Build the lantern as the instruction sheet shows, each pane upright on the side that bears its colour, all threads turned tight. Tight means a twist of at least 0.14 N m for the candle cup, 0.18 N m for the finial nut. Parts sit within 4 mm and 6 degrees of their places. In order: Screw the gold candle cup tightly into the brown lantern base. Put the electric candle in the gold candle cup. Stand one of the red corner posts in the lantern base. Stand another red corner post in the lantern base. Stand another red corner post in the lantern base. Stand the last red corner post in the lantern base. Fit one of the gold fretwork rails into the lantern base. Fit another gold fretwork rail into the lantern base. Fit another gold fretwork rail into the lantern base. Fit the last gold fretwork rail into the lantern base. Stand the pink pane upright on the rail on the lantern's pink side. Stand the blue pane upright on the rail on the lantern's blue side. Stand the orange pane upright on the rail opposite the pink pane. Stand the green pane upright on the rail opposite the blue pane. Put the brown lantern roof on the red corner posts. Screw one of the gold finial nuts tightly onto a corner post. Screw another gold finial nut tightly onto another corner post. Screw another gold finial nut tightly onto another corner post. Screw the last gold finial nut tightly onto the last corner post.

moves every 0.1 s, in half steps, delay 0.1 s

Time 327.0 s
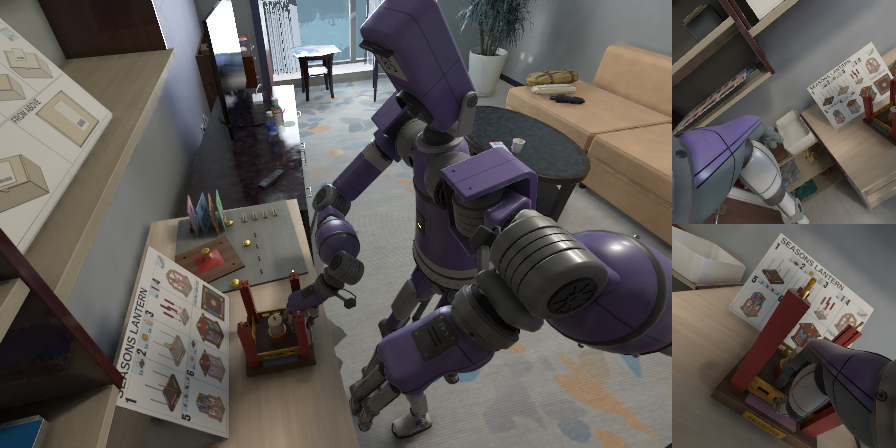C539 R469709395487599498402486483014t515532625i523561626m506561626r490540566e491666476 L517609303500600500597500522096t515512623i521394624m504394625r487393622e601601323

hold
hold
Rt501507499i498496499m499497500
hold
Rt501507499i498496499m499497500
Rt501504500i499496499m499497500
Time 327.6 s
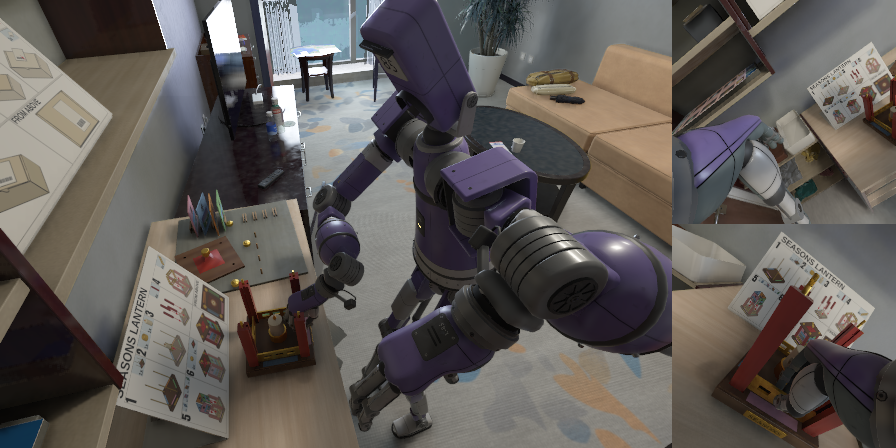C539 R469709395487599497402486483004t516538624i521557625m505558626r490540566e491666476 L517609303500600500597500522096t515512623i521394624m504394625r487393622e601601323

Rt500503500i500496499m499497500
Rt500506499i500496499m499497500
Rt500508498i500496499
Rt500509498m499497499
Rt500510497i499495499m500496499
Rt500509497i499495498m500494498
Rt499507497i499494497m501494497
Rt499505498i499494498
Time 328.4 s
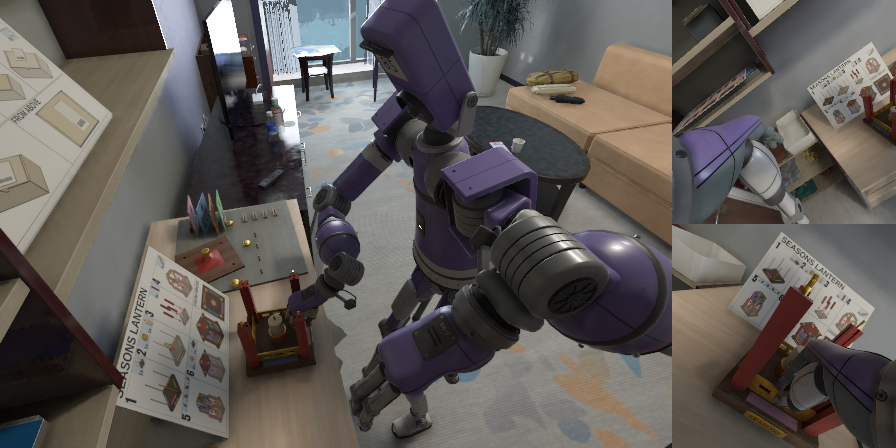C539 R469709395487599497402486483000t515540625i521555625m504555626r490540566e491666476 L517609303500600500597500522096t515512623i521394624m504394625r487393622e601601323

hold
R500488500
R500474500
R500462500
R500456500501500498500e482482495
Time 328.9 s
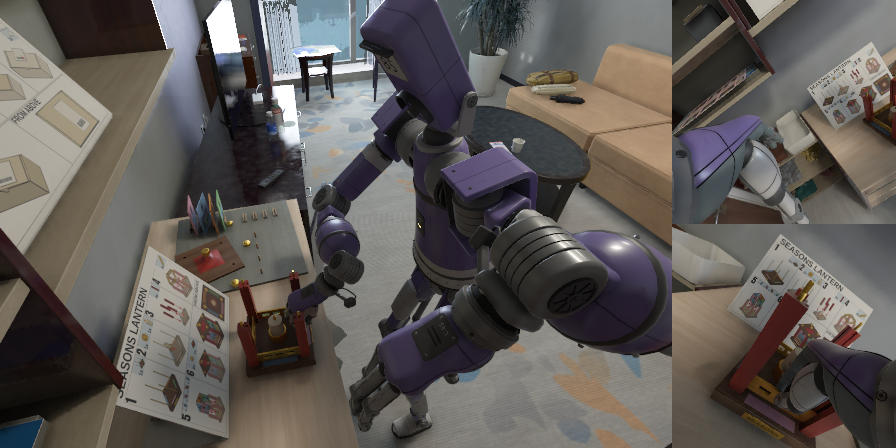C539 R469705395487599497402486483000t514539625i520554625m504554625r490540566e490665476 L517609303500600500597500522096t515512623i521394624m504394625r487393622e601601323

R500452500502500496500
R500452500502500496500
R498446499501500494500
R498440499502500492500
R498438499503500490500
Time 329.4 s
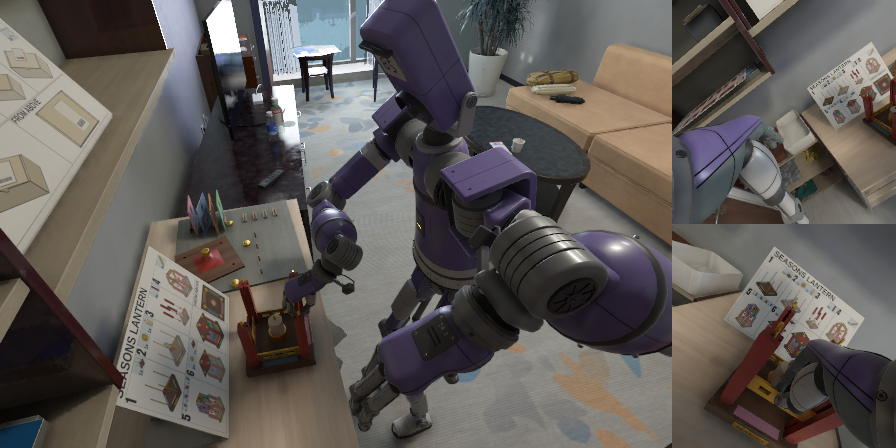C539 R469692395491600498402490483000t514539625i520554625m504554625r490540566e486660474 L517609303500600500597500522096t515512623i521394624m504394625r487393622e601601323

R498434499503500490500
R498434499502500492500e477462484
R498434499501500494500e465444489
R498434499501500494500e462434492
R500440500e465432494
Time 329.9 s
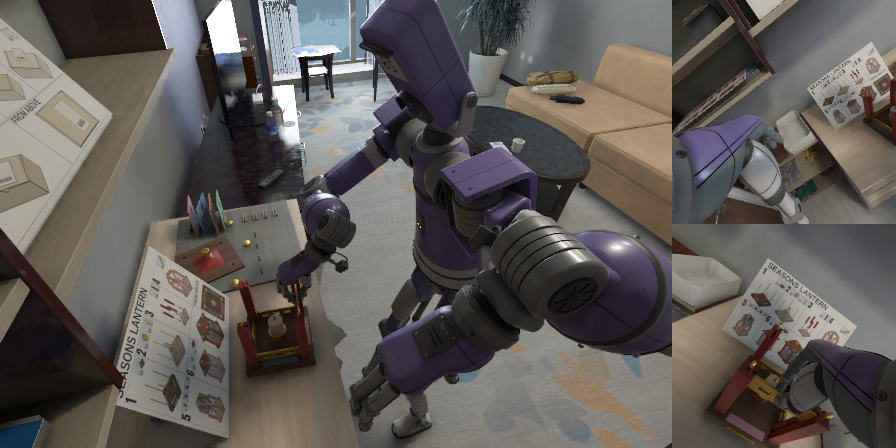C539 R469675395498600500402498482000t514539625i520554625m504554625r490540566e479649470 L517609303500600500597500522096t515512623i521394624m504394625r487393622e601601323

R500452500502500496500e473446495
R500466500e484462496
R500484500e492484498
hold
hold
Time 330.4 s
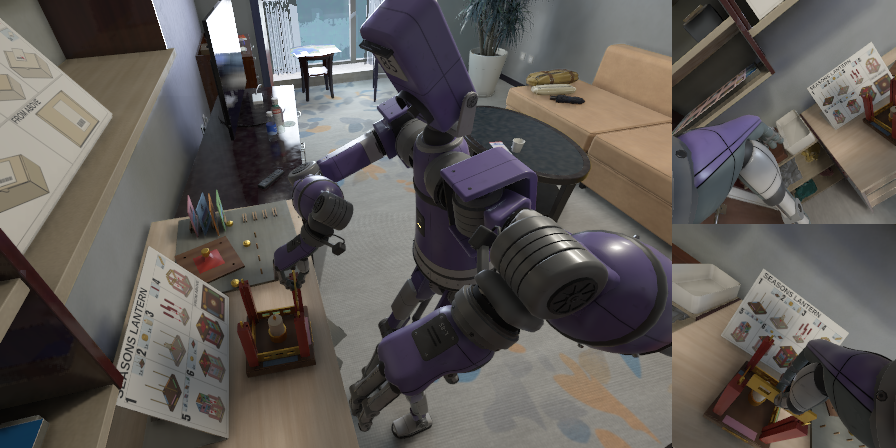C539 R469666395500600501402500482000t514539625i520554625m504554625r490540566e475640469 L517609303500600500597500522096t515512623i521394624m504394625r487393622e601601323

hold
hold
hold
R497484501e492480503
R496466507e483458507
R491450527498496499500e474440529
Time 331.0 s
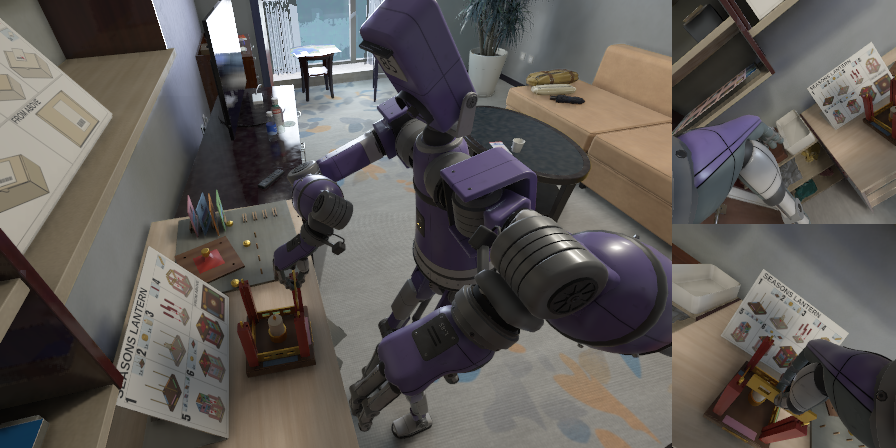C539 R469664395500600500402500482000t514539625i520554625m504554625r490540566e474636469 L517609303500600500597500522096t515512623i521394624m504394625r487393622e601601323

R483452547498494499500e471434557
R475474568500492500500e475438586
R472500582500490500500e486466605
R473522585500488500500e499500609
R472532582500488500500e511516606
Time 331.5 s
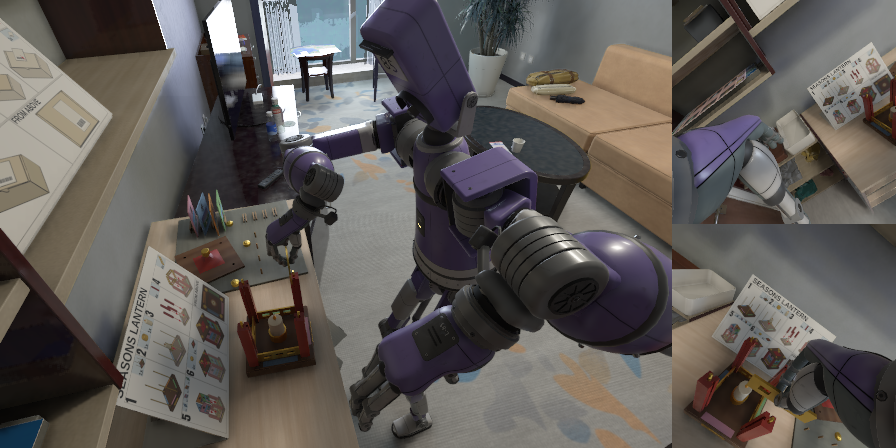C539 R463658411500600499403499476000t514539625i520554625m504554625r490540566e469626492 L517609303500600500597500522096t515512623i521394624m504394625r487393622e601601323

R471538580500490500500e521518605
R473540580498490499500e528516606
R474540579498490499500e532514601
R473540580500490500500e540510598
R472538578500490500500e545504592
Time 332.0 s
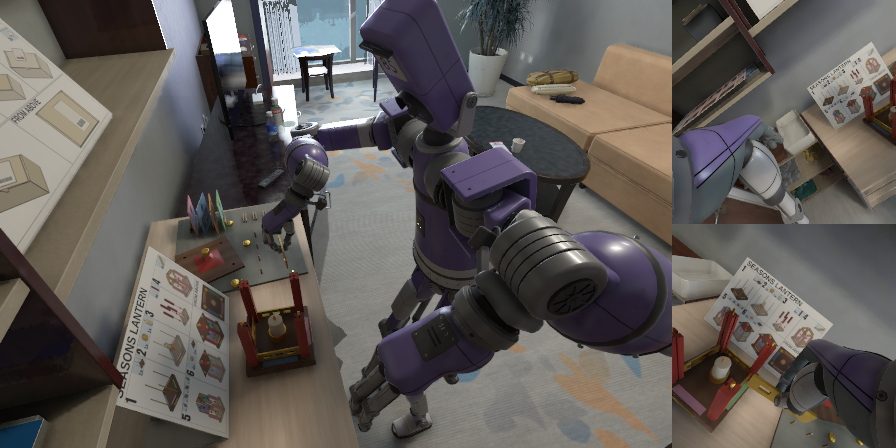C539 R456668432500600499406499466000t514539625i520554625m504554625r490540566e477630519 L517609303500600500597500522096t515512623i521394624m504394625r487393622e601601323

R473540580500490500500e554500590
R473542580500490500500e554498583
R473540580497490501500e557492578
R474542579498490499500
R471538580500490500500
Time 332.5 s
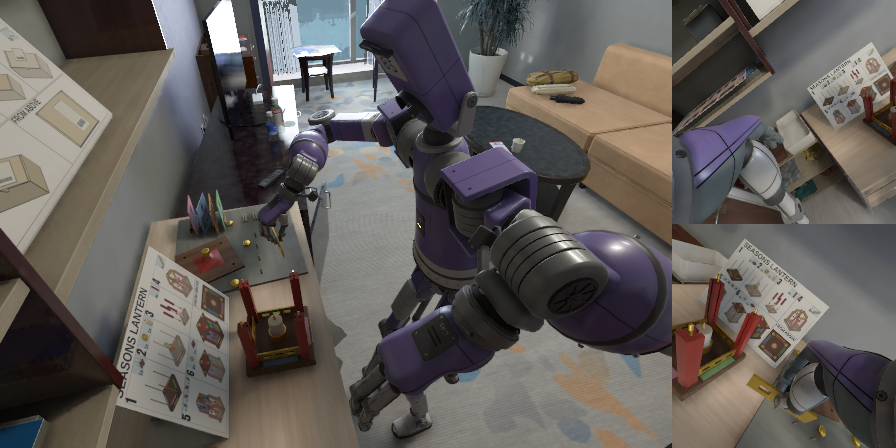C539 R449678453500600498410499457000t514539625i520554625m504554625r490540566e491628540 L517609303500600500597500522096t515512623i521394624m504394625r487393622e601601323

R471540580500490500500
R474542579497492501500
R475544577497492501500
R475550577500490500500
R477558569500490500500
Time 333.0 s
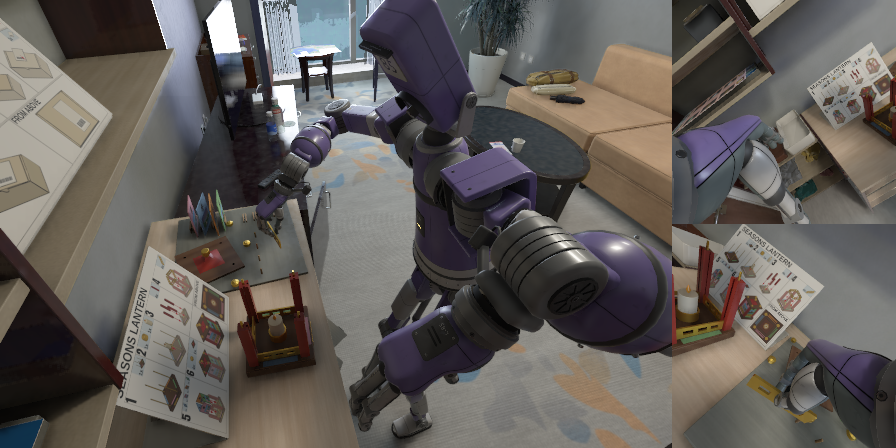C539 R442689473500600497414498450000t514539625i520554625m504554625r490540566e503626551 L517609303500600500597500522096t515512623i521394624m504394625r487393622e601601323

R478566561500492500500
R484574546
R488576532500496500500
R493564519
R496544507e493510492
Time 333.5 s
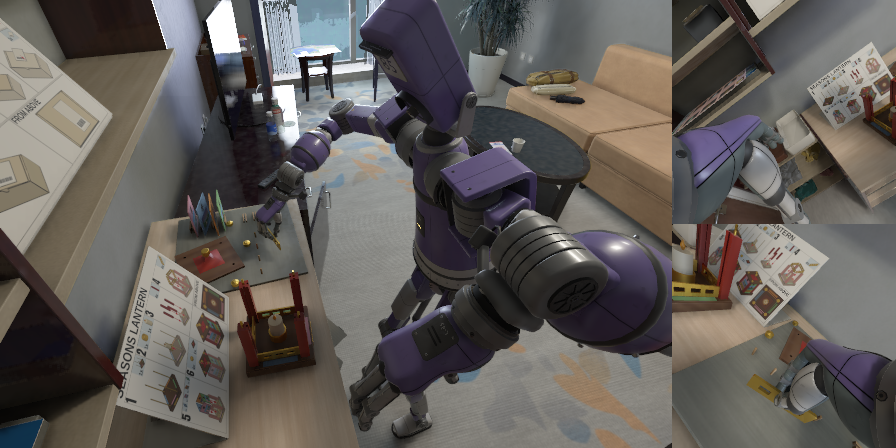C539 R438708486501600497417499444000t514539625i520554625m504554625r490540566e504630551 L517609303500600500597500522096t515512623i521394624m504394625r487393622e601601323

R500522500
hold
hold
hold
hold
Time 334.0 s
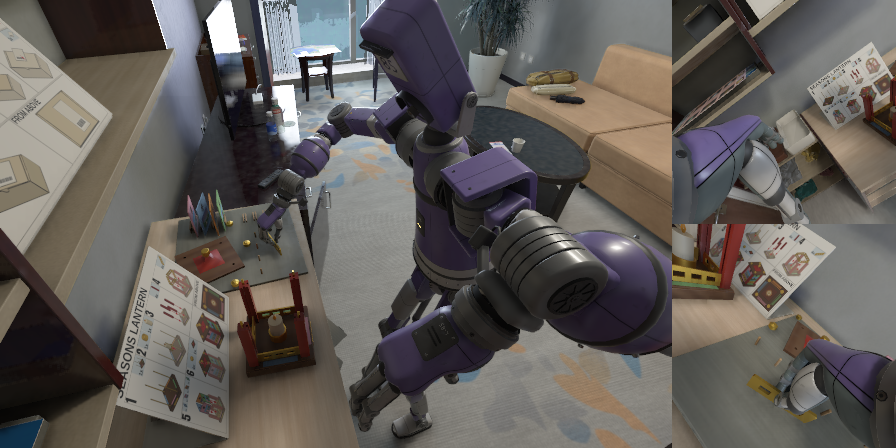C539 R437712486500600497417498444000t514539625i520554625m504554625r490540566e503630550 L517609303500600500597500522096t515512623i521394624m504394625r487393622e601601323

R500504500
R500510500
R500512500
R500508500
R500504500
hold
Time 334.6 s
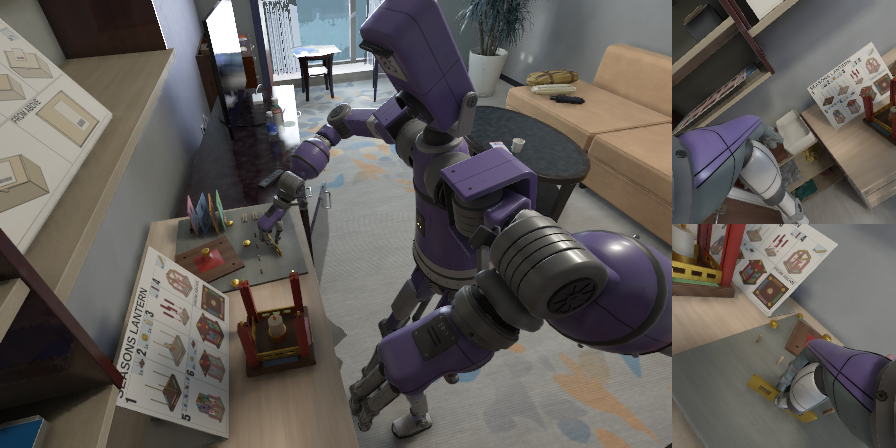C539 R437714486500600497417498444000t514539625i520554625m504554625r490540566e503631549 L517609303500600500597500522096t515512623i521394624m504394625r487393622e601601323

hold
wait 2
Rt500502499i500498499m500501500
Rt501500500i500500501m500499500
Rt500499500i500501500m500501500
Rt500499500i500502500m500501500
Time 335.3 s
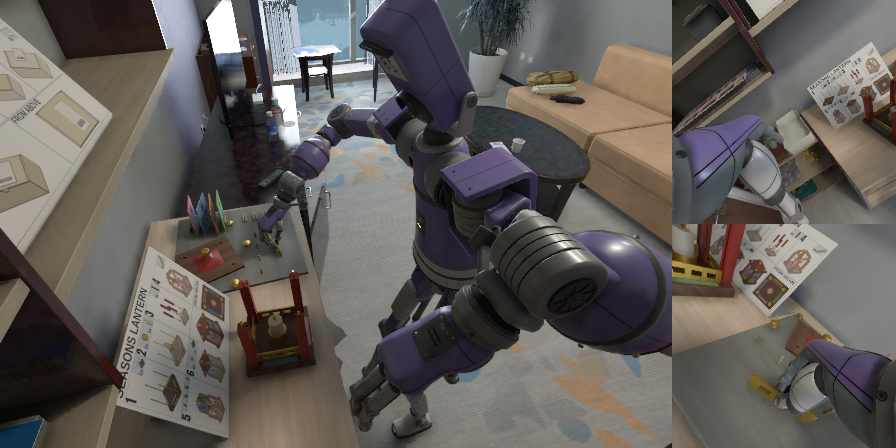C539 R437714486500600497417499444002t515537625i520555625m504554625r490540566e503631549 L517609303500600500597500522096t515512623i521394624m504394625r487393622e601601323

Rt500498500i500502499m500503500
Rt500497500i499503500m500503500
Rt500494499i501506500m500506500
Rt500495500i502505501m501505500
hold
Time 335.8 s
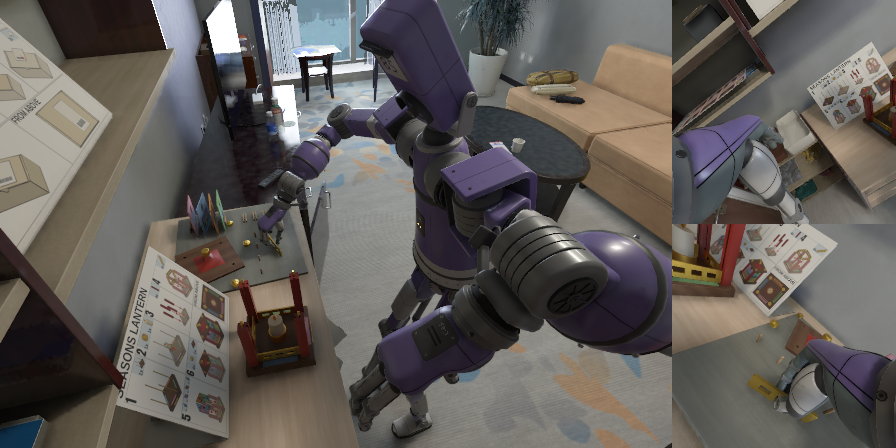C539 R437714486500600497417499444013t514532624i521560625m504560625r490540566e503631549 L517609303500600500597500522096t515512623i521394624m504394625r487393622e601601323

Ri502502500m502502500
Rt501500500i502501500
hold
hold
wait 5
R501500498504500502500
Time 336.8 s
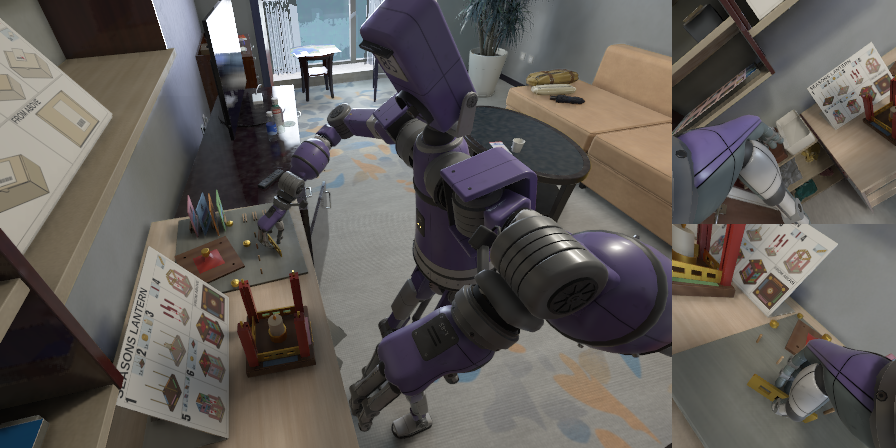C539 R437714486500600497417498444016t515531625i524562625m506562625r490540566e503631549 L517609303500600500597500522096t515512623i521394624m504394625r487393622e601601323

R504502496507500504500
R507502490512500508500
R509502487517502511500
R511504483522502513500
R512504481526502515500
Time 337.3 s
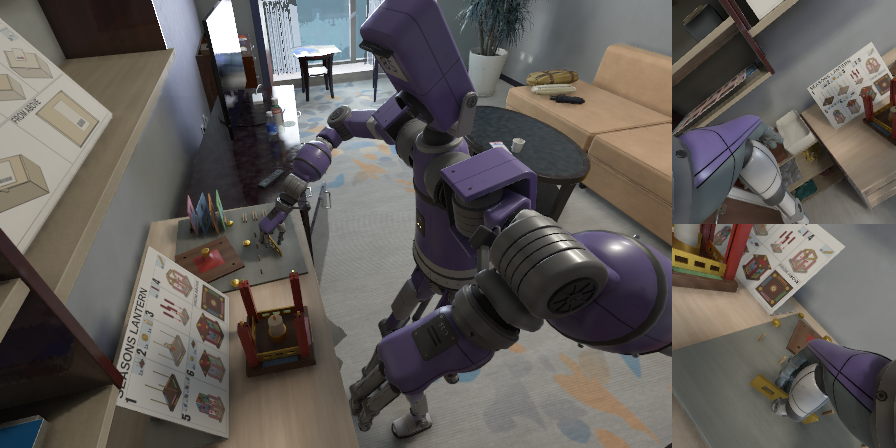C539 R439714485494600507416499445016t515531625i524562625m506562625r490540566e503634548 L517609303500600500597500522096t515512623i521394624m504394625r487393622e601601323

R513504479529502519500
R513504478530502520500
R513504478529502519500
R513504479528500516500
R511504483524500514500
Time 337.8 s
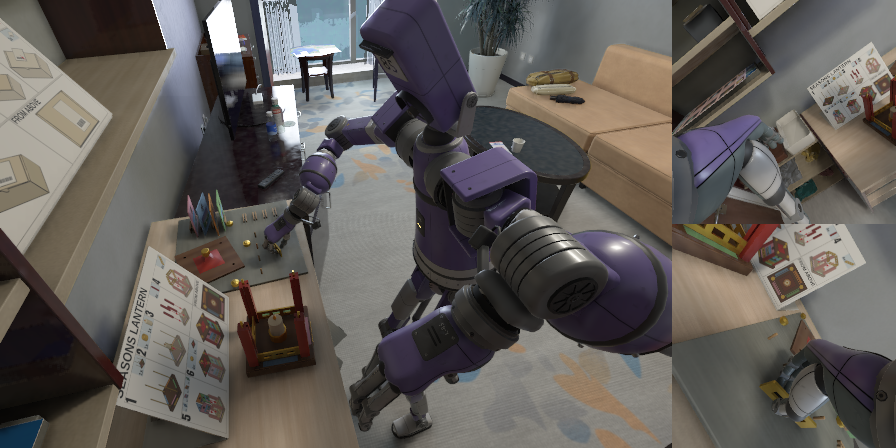C539 R441715480479592532416499446016t515531625i524562625m506562625r490540566e500642542 L517609303500600500597500522096t515512623i521394624m504394625r487393622e601601323

R507504486521500513500
R506504492514500507500
R504502493509500504500
Re493500492
hold
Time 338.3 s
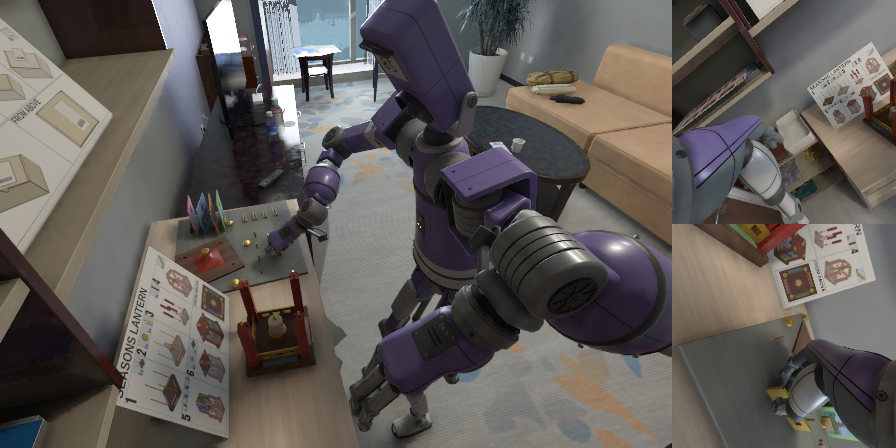C539 R443715478471585544416500446016t515531625i524562625m506562625r490540566e497646537 L517609303500600500597500522096t515512623i521394624m504394625r487393622e601601323

hold
R502502501
hold
hold
Rt500505500i498497500m499497500
hold
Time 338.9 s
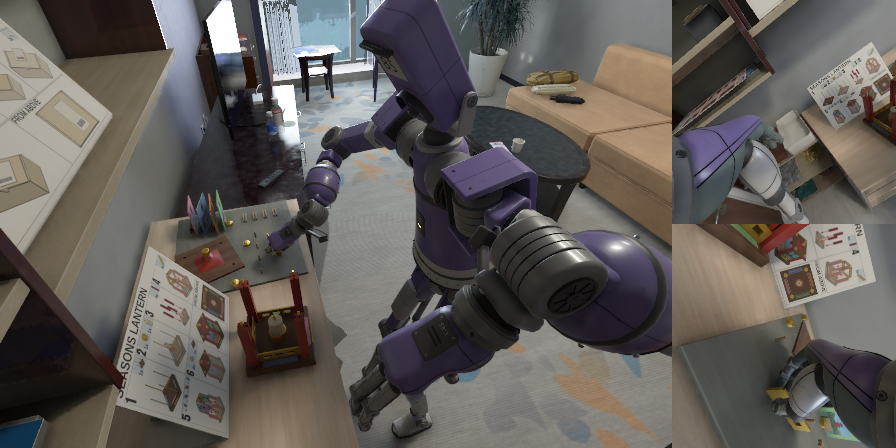C539 R443716478471585544416500446015t515532625i523562625m506562625r490540566e497646537 L517609303500600500597500522096t515512623i521394624m504394625r487393622e601601323

Rt500505500m499497500
Rt500505500i499496499m499497500
Ri499496499m499497500
Ri500496499m499497500
Ri500496499m499497500
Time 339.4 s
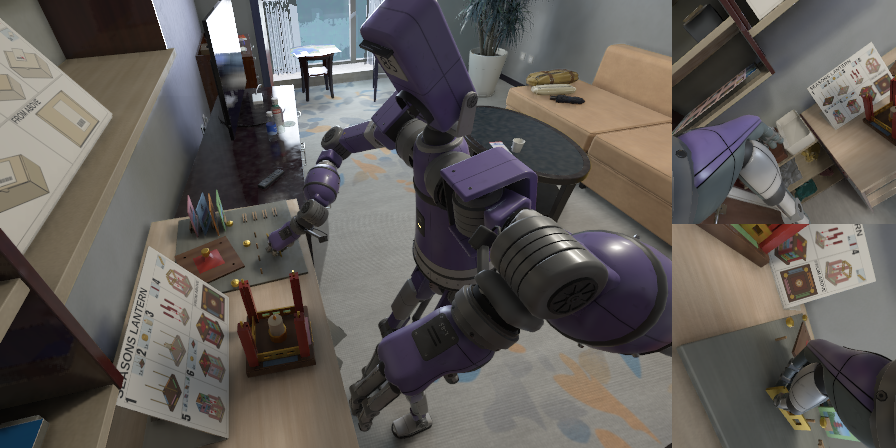C539 R443716478472585544416500446003t515538625i521556625m504557625r490540566e497646537 L517609303500600500597500522096t515512623i521394624m504394625r487393622e601601323

Ri500496499
Rt500502499
Rt499502499i499497499m500498500
Ri499496499
Rt499504498m501497500
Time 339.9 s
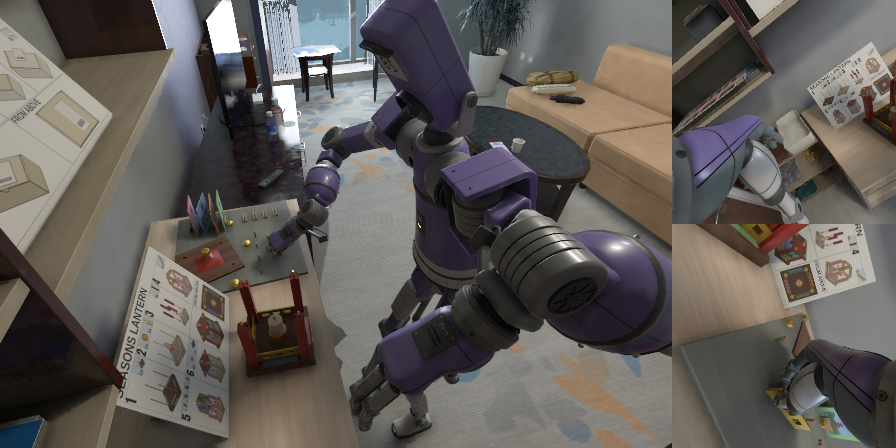C539 R443716478472585544416500446002t515537625i521554624m504555625r490540566e497646537 L517609303500600500597500522096t515512623i521394624m504394625r487393622e601601323

R500498500t499505498i500496499
R500490500t500507498i500495498
R500478500
R500470500496500498500
R499470502492500494500
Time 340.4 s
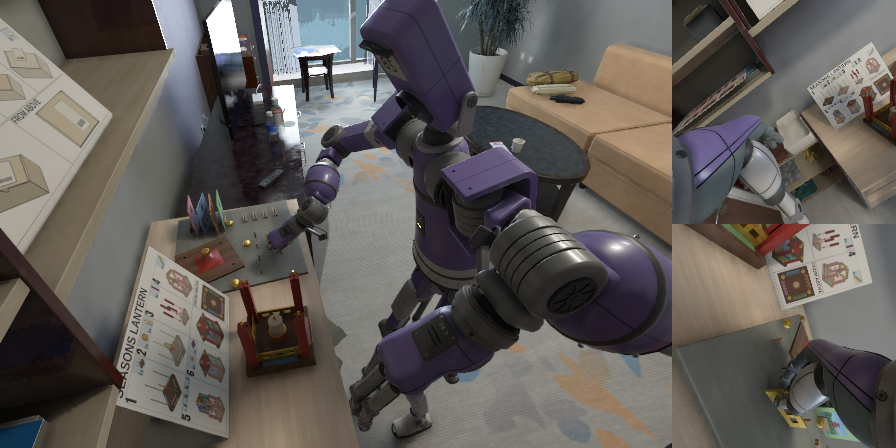C539 R443712478472586543416500446001t514537625i521552624m505554626r490540566e497644539 L517609303500600500597500522096t515512623i521394624m504394625r487393622e601601323

R496470504487500491500
R496472504479500487500
R496470507475500483500
R496468507471500481500
R495466506470502480500
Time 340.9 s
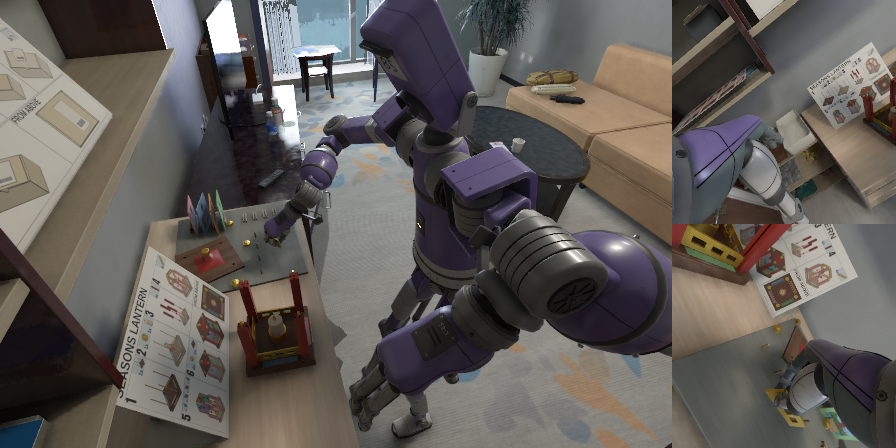C539 R443704478483595526416500446001t514537625i521552624m505554626r490540566e500636545 L517609303500600500597500522096t515512623i521394624m504394625r487393622e601601323

R494466508470502480500
R494464508468500479500
R496466507468500479500
R496468509470500480500
R496470507470500480500
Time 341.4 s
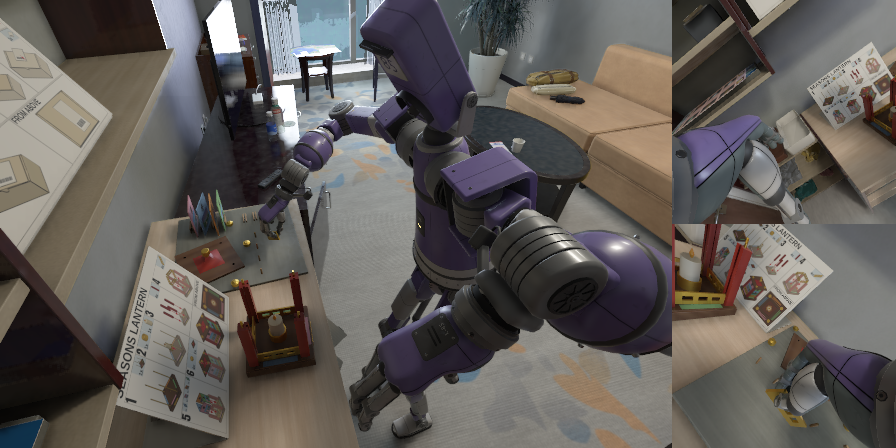C539 R442696479501600499416500446001t514537625i521552624m505554626r490540566e505628552 L517609303500600500597500522096t515512623i521394624m504394625r487393622e601601323

R495476506468500479500
R495484506468500479500
R496490507468500479500
R496496507468502479500
R496500507470502480500
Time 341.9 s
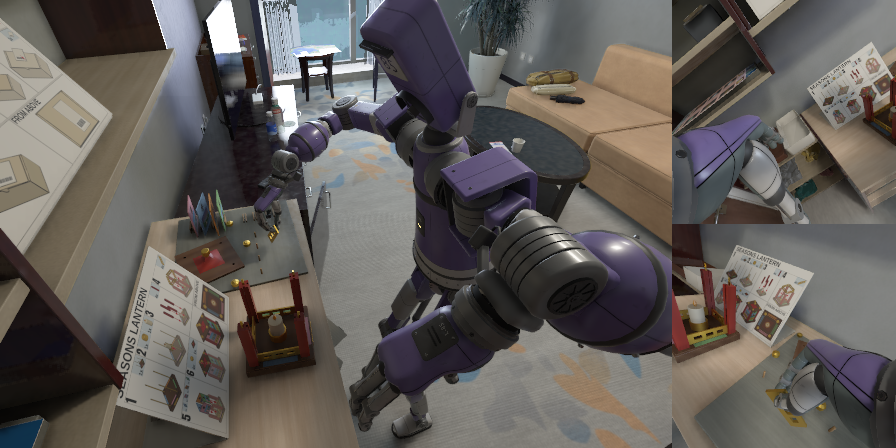C539 R441691480519594470415500447001t514537625i521552624m505554626r490540566e507625553 L517609303500600500597500522096t515512623i521394624m504394625r487393622e601601323

R497502505468500479500
R496500504468500479500
R496502504468500479500e491516491
R496502504468500479500
R496500504470500480500
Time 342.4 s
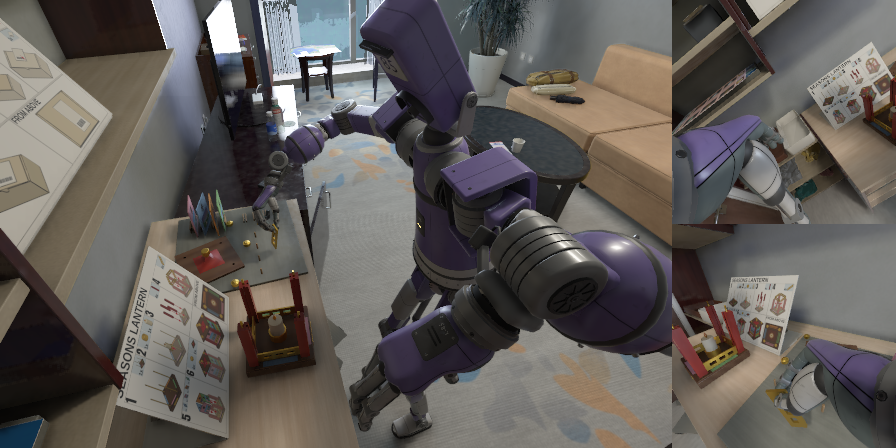C539 R441691481535576446415501447001t514537625i521552624m505554626r490540566e506630552 L517609303500600500597500522096t515512623i521394624m504394625r487393622e601601323

R498500504470500480500
R498502504471502481500
R498504504475502483500
R496508503481500488500e496534482
R499514502487500494500e498532486
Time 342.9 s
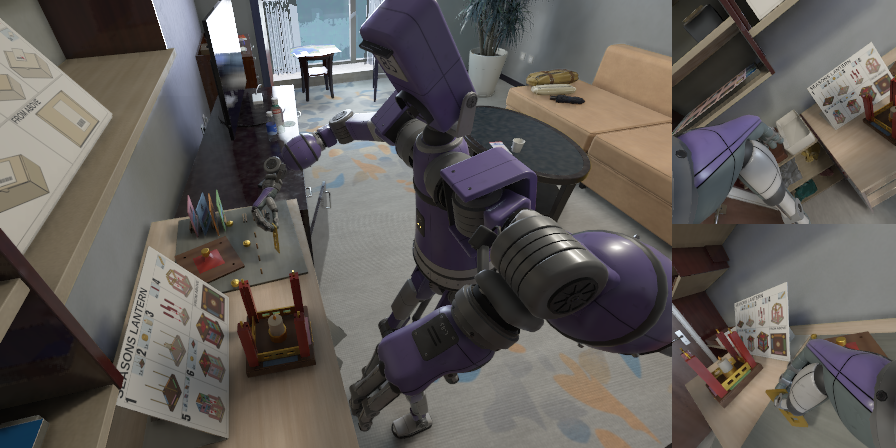C539 R440691481545556430415501447001t514538625i521552624m505554626r490540566e504638547 L517609303500600500597500522096t515512623i521394624m504394625r487393622e601601323

R502520501494500495500e499526488
hold
R500504500500500500500
hold
hold
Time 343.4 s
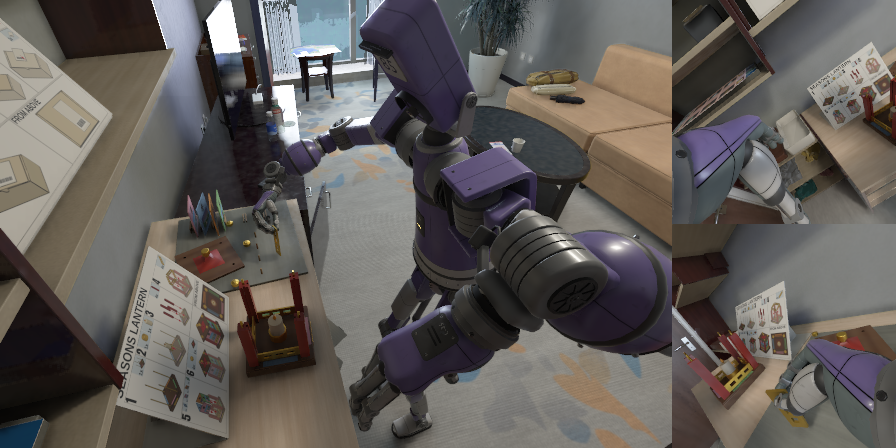C539 R440693481546553428415501447001t514538625i521552624m505554626r490540566e504641546 L517609303500600500597500522096t515512623i521394624m504394625r487393622e601601323

hold
R498502499503500499500
R499502497505500498500
R499502497507500499500
R499504497509500500500
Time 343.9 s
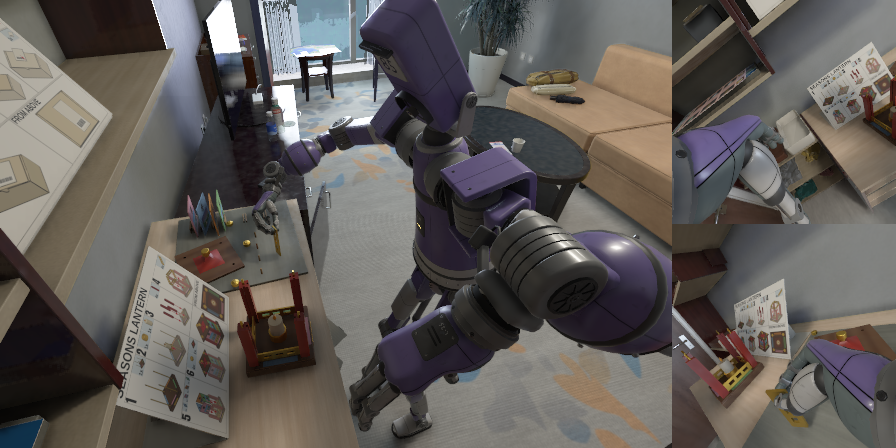C539 R440694481546554430415503447001t514538625i521552624m505554626r490540566e503640546 L517609303500600500597500522096t515512623i521394624m504394625r487393622e601601323

R499506497507500499500
R499506497505500498500
R498506499
R500506500
hold
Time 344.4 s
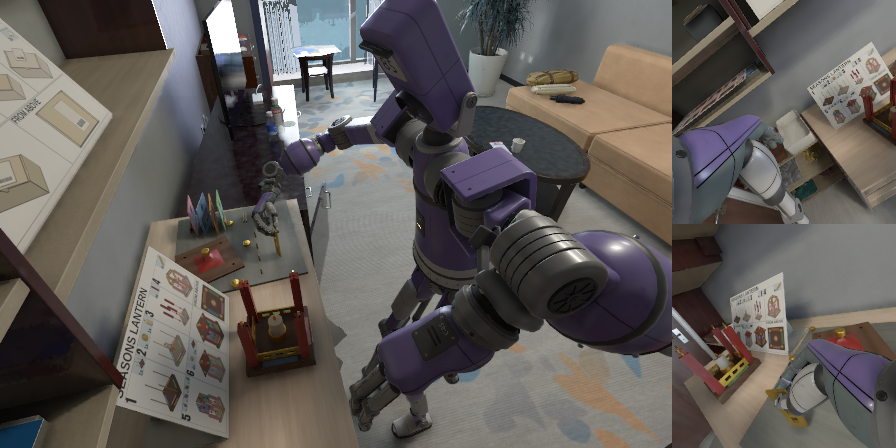C539 R440695481547557432415506447001t514537625i521552624m505554626r490540566e503640546 L517609303500600500597500522096t515512623i521394624m504394625r487393622e601601323

R500502500
R500502500
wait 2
Rt500501500i500499500m500500499
Rt499500500i499500500m500500501
Rt500499500i500501500m500501500
Rt500499500i500502500m500502500
Rt500498500i500502500m500503500
Rt500497500i500503500m500503500
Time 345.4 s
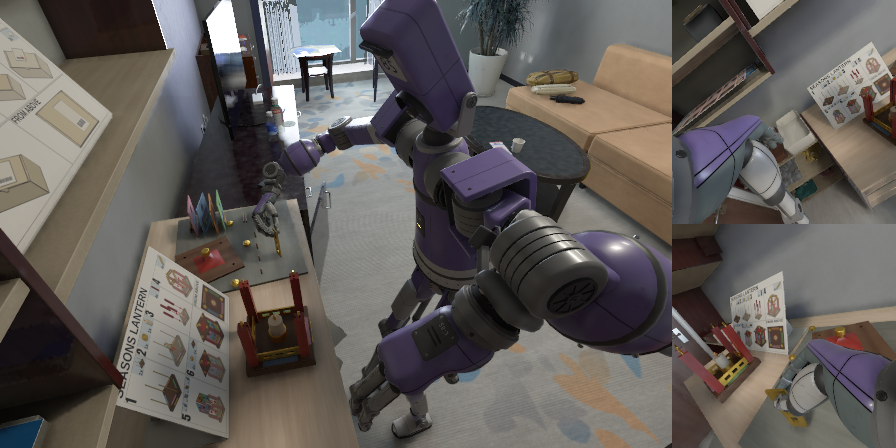C539 R440696481547557432415506447004t514536625i521554624m505556626r490540566e503640546 L517609303500600500597500522096t515512623i521394624m504394625r487393622e601601323

Rt500496500i501505501m500506500
Rt501497500i502505501m501504499
Ri502504501
Ri502502500
Rm501500500
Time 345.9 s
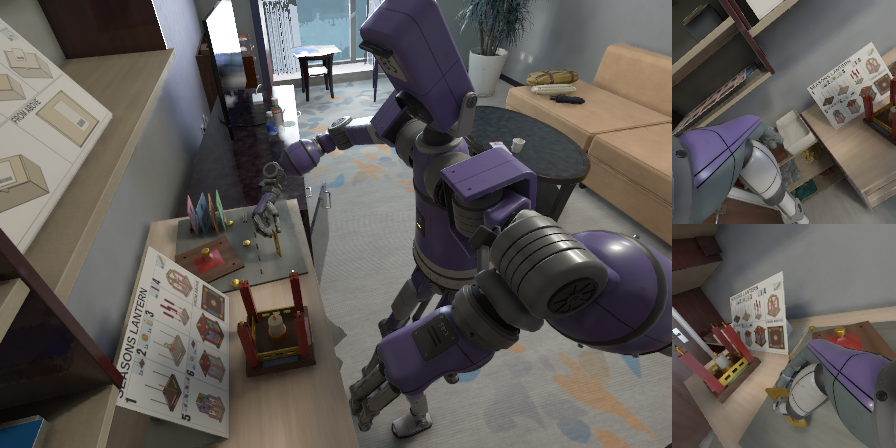C539 R440696481547557432415506447014t515532625i522560625m506561626r490540566e503640546 L517609303500600500597500522096t515512623i521394624m504394625r487393622e601601323

Ri501501501
Ri500501501
hold
Rt500501500
hold
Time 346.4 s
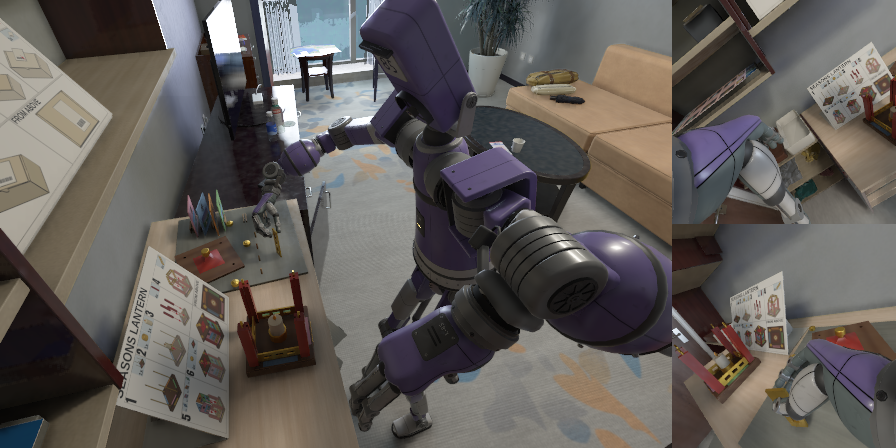C539 R440696481547557432415506447015t515532625i523561626m506561626r490540566e503640546 L517609303500600500597500522096t515512623i521394624m504394625r487393622e601601323

hold
hold
hold
hold
R504498497511498510500
R505496494521494520500
